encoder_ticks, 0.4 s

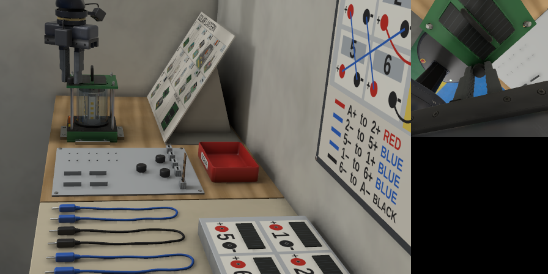R joints 4 21 111 0 47 -65, 393 -23 953, 0 -1 -100, 88 -48 1, 20. Torso joints 520. Base. Camera 425 -1413 1283, 19 93 -31, 98 -18 7
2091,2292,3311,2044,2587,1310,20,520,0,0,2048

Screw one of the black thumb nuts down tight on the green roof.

2094,2292,3309,2047,2589,1924,15,521,0,0,2048
